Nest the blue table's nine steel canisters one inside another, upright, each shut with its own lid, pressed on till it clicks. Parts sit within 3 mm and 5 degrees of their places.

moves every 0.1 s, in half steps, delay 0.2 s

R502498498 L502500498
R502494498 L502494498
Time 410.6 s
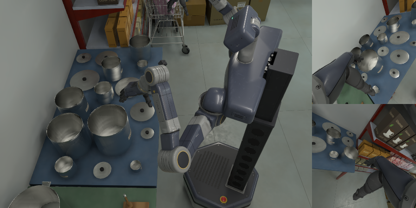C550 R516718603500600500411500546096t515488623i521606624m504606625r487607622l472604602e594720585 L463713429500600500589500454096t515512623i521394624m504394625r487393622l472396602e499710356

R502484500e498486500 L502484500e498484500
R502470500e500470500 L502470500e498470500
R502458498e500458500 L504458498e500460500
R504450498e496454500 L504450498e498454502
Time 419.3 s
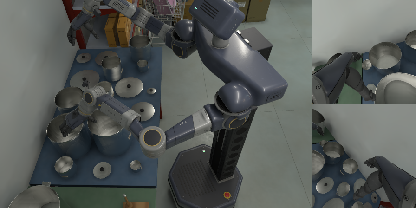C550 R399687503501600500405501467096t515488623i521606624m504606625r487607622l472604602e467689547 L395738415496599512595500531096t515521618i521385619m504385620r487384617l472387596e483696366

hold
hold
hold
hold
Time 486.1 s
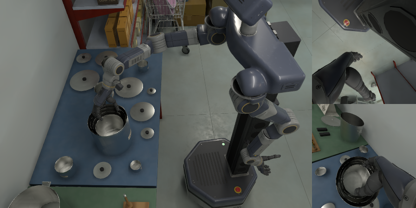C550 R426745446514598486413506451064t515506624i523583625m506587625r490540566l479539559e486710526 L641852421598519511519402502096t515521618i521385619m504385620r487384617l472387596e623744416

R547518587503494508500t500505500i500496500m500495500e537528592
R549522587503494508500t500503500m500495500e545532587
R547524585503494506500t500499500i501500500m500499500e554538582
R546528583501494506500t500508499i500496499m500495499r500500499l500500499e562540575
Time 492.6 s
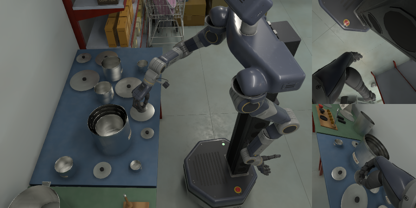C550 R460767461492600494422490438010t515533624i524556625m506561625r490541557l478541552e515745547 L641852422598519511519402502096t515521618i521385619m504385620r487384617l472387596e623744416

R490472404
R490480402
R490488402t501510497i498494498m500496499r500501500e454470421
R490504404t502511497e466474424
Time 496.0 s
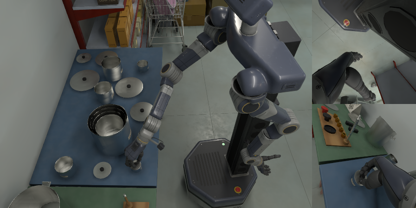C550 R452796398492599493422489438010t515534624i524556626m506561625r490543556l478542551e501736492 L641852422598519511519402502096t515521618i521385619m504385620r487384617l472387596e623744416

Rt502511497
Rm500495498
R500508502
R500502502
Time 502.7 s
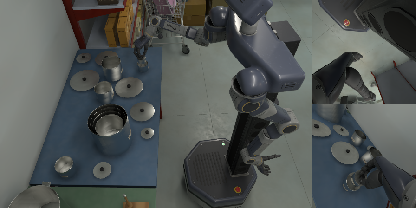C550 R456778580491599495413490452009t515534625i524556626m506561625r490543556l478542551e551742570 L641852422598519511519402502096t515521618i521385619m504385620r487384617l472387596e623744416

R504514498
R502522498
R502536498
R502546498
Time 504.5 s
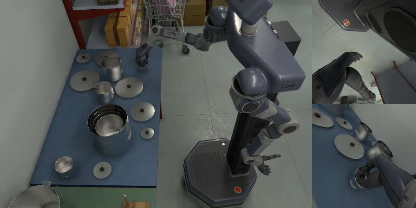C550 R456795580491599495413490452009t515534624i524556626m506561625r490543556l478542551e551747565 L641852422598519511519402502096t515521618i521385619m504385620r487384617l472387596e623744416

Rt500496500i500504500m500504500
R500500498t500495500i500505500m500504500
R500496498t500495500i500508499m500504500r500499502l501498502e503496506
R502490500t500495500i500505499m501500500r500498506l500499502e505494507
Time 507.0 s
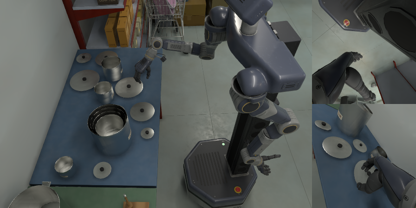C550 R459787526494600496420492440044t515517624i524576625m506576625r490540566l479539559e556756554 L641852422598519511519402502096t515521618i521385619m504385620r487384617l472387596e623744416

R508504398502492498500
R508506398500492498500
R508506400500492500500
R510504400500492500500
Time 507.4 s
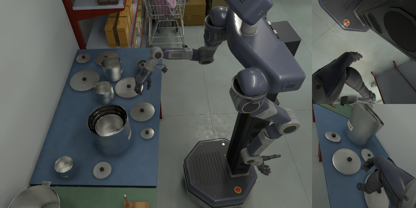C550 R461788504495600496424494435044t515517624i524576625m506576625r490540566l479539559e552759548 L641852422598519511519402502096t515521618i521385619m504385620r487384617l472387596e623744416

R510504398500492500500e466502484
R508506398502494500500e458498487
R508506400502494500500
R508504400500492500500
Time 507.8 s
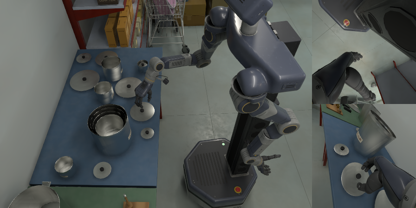C550 R462790481496600497428495431044t515517624i524576625m506576625r490540566l479539559e544760544 L641852422598519511519402502096t515521618i521385619m504385620r487384617l472387596e623744416

R508504400500492500500
R508504400500492500500
R508504404500492498500
R508504420500494500500e450486474
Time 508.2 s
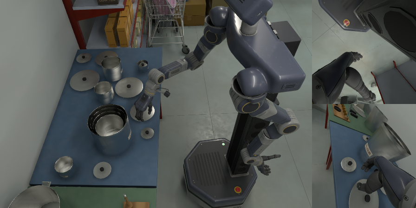C550 R464791459498600498432497427044t515517624i524576625m506576625r490540566l479539559e532758538 L641852422598519511519402502096t515521618i521385619m504385620r487384617l472387596e623744416

R505502445498496500500
R505500473498498500500
R503500492
hold
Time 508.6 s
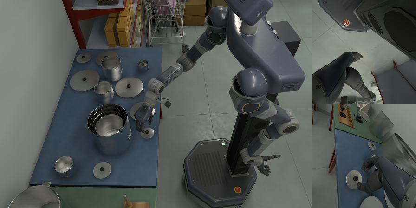C550 R464791448498600498434497425044t515517624i524576625m506576625r490540566l479539559e523756534 L641852421598519511519402502096t515521618i521385619m504385620r487384617l472387596e623744416

hold
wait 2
R500500504
hold
hold
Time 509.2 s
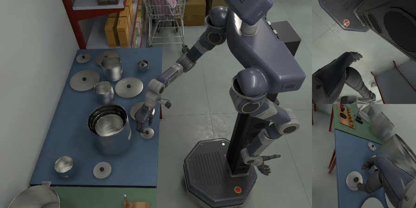C550 R464792449498600497434496425044t515517624i524576625m506576625r490540566l479539559e524756534 L641852422598519511519402502096t515521618i521385619m504385620r487384617l472387596e623744416

hold
R504520501t500506500i500496500m500495500
R504542501
R502544502i500496500m500495500
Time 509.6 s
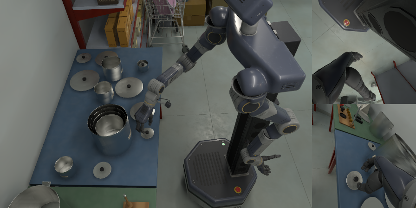C550 R464793449498600497434496425043t515518624i524576625m506576625r490540566l479539559e525757534 L641852422598519511519402502096t515521618i521385619m504385620r487384617l472387596e623744416

R502536502t500505500i500496500m500495500
R502526500t500504500i500496500m500495500
R500516500t500504500i500496500m500495500
Rt500504500i500496500m500495500
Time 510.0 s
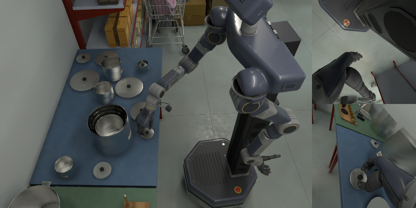C550 R465801449498600497434497425031t515524624i524571625m506569625r490540566l479539559e528759533 L641852422598519511519402502096t515521618i521385619m504385620r487384617l472387596e623744416

Rt500504500i500496500m500495500
Rt500505500i500496500m500495500
Rt500505500i500496500m500495500
Rt500505500i500496500m500495500
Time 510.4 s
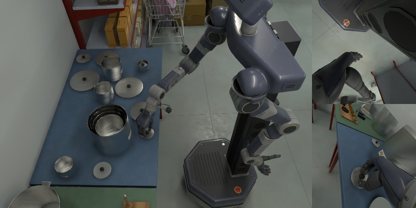C550 R464802449498600497434497425022t515528625i524566625m506563625r490540566l479539559e528759533 L641852422598519511519402502096t515521618i521385619m504385620r487384617l472387596e623744416

R502502500t500506500i500496501m500500499
Rt500501499i500496500
Rt500500499i500495500m500501499
R500500500t500502499i500497499
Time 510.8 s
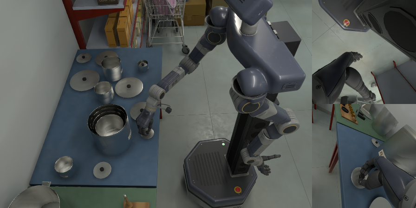C550 R465802449498600497434496425015t515531625i524561626m506561626r490540566l479539559e528759533 L641852422598519511519402502096t515521618i521385619m504385620r487384617l472387596e623744416

R500488502t500508498i499497499m500497499
R501474508500502500500t501514496i499496498m500495498r500500497l500500497
R501464522500506500500t501511498i499497499m500496499
R498462536500512500500i499495499r500500497l501500497e512502517
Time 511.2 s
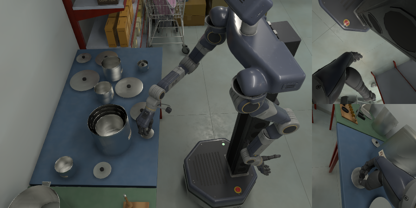C550 R464801449498600497434497425013t515533624i524560625m506561625r490540566l479539559e528759533 L641852421598519511519402502096t515521618i521385619m504385620r487384617l472387596e623744416

R497462555500516500500t501510497i499494498m500495498r500500497l501501498
R495464571500522500500t502511497m499494498l501501498
R495476587500526500500t502512496i498493497r500500497l500500498
R494488599502530500500t502513496m499493497r500500497l500500498
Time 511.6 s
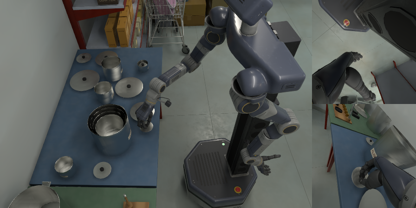C550 R464792461497600497425496434012t515534624i524560625m506561625r490540561l479540555e535760537 L641852422598519511519402502096t515521618i521385619m504385620r487384617l472387596e623744416

R493492604502532500500t502514496i498493498m500493497l500500498e566514496
R491494604502532500500r500501498l500501498e559512491
R491494606500532500500r500501498l500501498e554512481
R493494606500532500500t501514495e546510478
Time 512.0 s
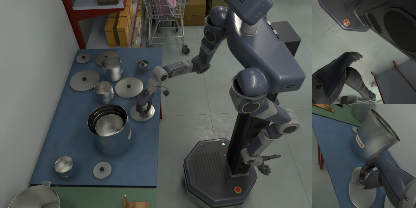C550 R462790484497600498411496454011t515534624i523560625m506561625r490540558l479540553e550764535 L641852422598519511519402502096t515521618i521385619m504385620r487384617l472387596e623744416

R493494606502532500500
R493494606502532500500i499492497r500501499l500501499
R493496604502532500500
R493496604502532498500
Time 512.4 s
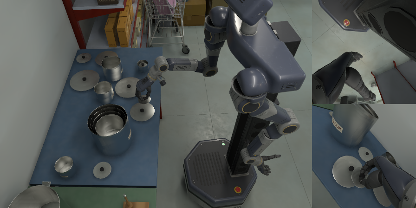C550 R460788508496600499403496478011t515534624i524560625m506561625r490541557l478541551e558766530 L641852422598519511519402502096t515521618i521385619m504385620r487384617l472387596e623744416

R491494604500532498500r499502499e499494522
R491494604500532500500e497494529
R493494606502532500500e495492529
R493494604502532500500e494490533
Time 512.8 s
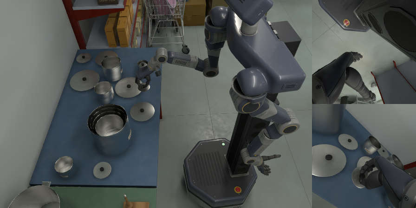C550 R459787529497600499400497499011t515534624i524559625m506561625r490542556l478542551e559765533 L641852422598519511519402502096t515521618i521385619m504385620r487384617l472387596e623744416

R491492604500532500500e490488535
R491492604500532500500e488488536
R492494602502532502500e489486538
R492494600502532502500
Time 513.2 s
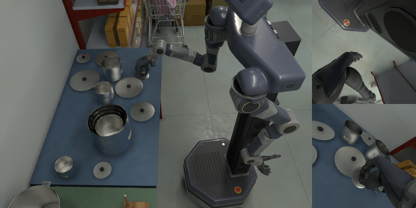C550 R457786552497600500403497524011t515534624i524559625m506561625r490543556l478542551e556762541 L641852422598519511519402502096t515521618i521385619m504385620r487384617l472387596e623744416

R493494590500528500500
R495496571500522500500
R496496553502516500500
R498496536502512500500
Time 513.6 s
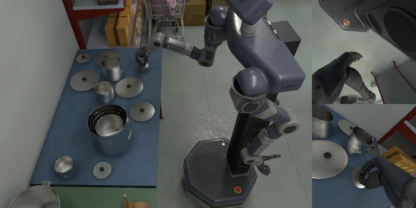C550 R456785575497600501412497547011t515534624i524559625m506561625r490543556l478542551e553759549 L641852422598519511519402502096t515521618i521385619m504385620r487384617l472387596e623744416

R500498518
hold
hold
hold
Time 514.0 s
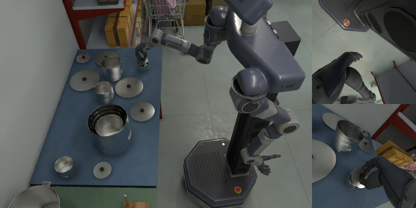C550 R456785581497600502414497552011t515534624i524559625m506561625r490543556l478542551e552758550 L641852422598519511519402502096t515521618i521385619m504385620r487384617l472387596e623744416

hold
hold
R500498496
hold
Rt500513496m500493497
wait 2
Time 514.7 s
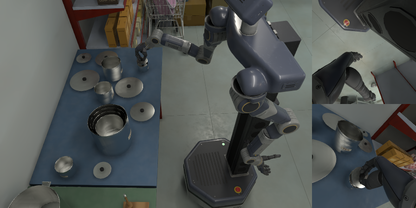C550 R455785580497600502414497552011t515534624i524559625m506561625r490543556l478542551e552758550 L641852422598519511519402502096t515521618i521385619m504385620r487384617l472387596e623744416

R502508498
R502516498
R502518498
R502516498
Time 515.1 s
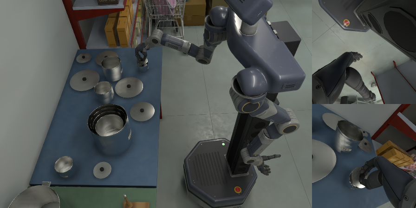C550 R455786580497600502414497552011t515534624i524559625m506561625r490543556l478542551e552759549 L641852422598519511519402502096t515521618i521385619m504385620r487384617l472387596e623744416

R502514498
R500512498
R500512498
R502510498
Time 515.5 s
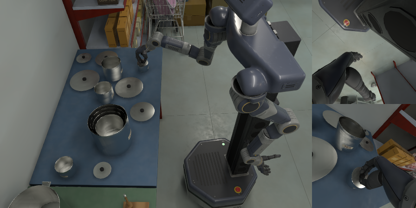C550 R455790580497600502414497552011t515534624i524559625m506561625r490543556l478542551e553759548 L641852422598519511519402502096t515521618i521385619m504385620r487384617l472387596e623744416

R502514498
R502518500
hold
hold
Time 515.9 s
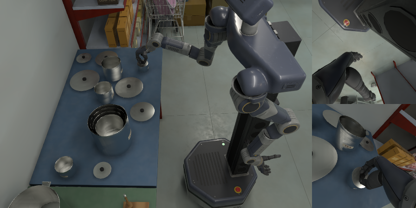C550 R455791580497600502414496552011t514534624i524559625m506561625r490543556l478542551e553759548 L641852421598519511519402502096t515521618i521385619m504385620r487384617l472387596e623744416

R500510498e504500501
R500504498e504498503
R502498498e502500502
R502490498t502513496m500492496
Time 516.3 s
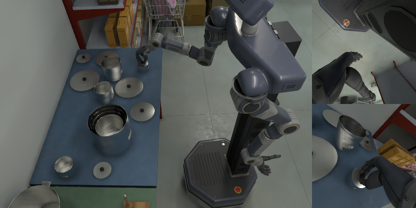C550 R456791580497600502414497552011t514534624i524559625m506561625r490543556l478542551e553759548 L641852422598519511519402502096t515521618i521385619m504385620r487384617l472387596e623744416

R500480498
R500472498
R502472498
R502476500
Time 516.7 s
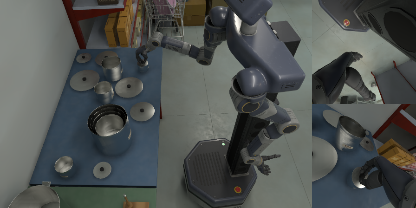C550 R455788580498600502414497552011t515534624i524559625m506560624r490543556l478542551e553759550 L641852422598519511519402502096t515521618i521385619m504385620r487384617l472387596e623744416

R500484500
hold
hold
hold
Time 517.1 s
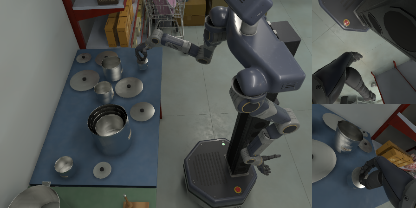C550 R455784580497600502414497552011t515534624i524559625m506560624r490543556l478542551e552758551 L641852422598519511519402502096t515521618i521385619m504385620r487384617l472387596e623744416

R496494486
R488490471
R482486454500496500500
R477482440500494500500
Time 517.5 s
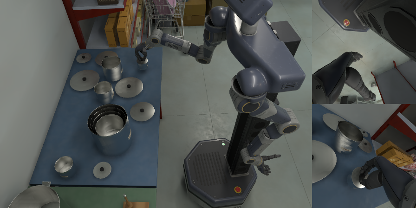C550 R454784577497600502414497552011t515534624i524559625m506560624r490543556l478542551e551758550 L641852422598519511519402502096t515521618i521385619m504385620r487384617l472387596e623744416

R469478425500494500500e472492505
R463476414500494500500e463488507
R461474408500494500500e456488503
R461472408500494500500e450486502
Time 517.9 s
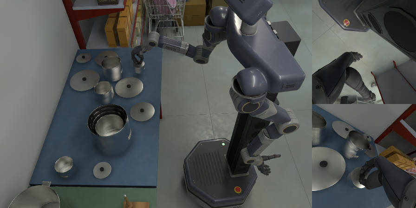C550 R448780564497600502412497548011t515534624i524559625m506560624r490543556l478542551e545757551 L641852422598519511519402502096t515521618i521385619m504385620r487384617l472387596e623744416

R461472408500492500500e446482501
R461474408500492502500e441480497
R461474408500494502500e439478493
R463474410498494500500
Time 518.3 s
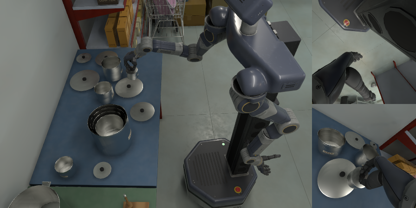C550 R437774541497600502410496543011t515534624i524559625m506560624r490543556l478542551e533753551 L641852422598519511519402502096t515521618i521385619m504385620r487384617l472387596e623744416

R463472410498492500500
R463472410500492500500
R463474408500492500500
R463474410500494500500e436464468
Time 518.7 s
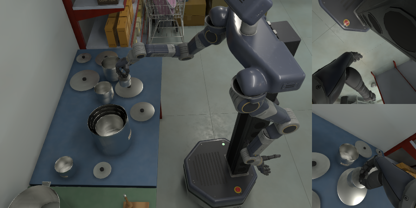C550 R429769524497600501408497538011t515534624i524559625m506560624r490543556l478542551e518747547 L641852422598519511519402502096t515521618i521385619m504385620r487384617l472387596e623744416

R468476423500494502500e446466470
R474480437500494502500
R482484454
R488488467498498500500
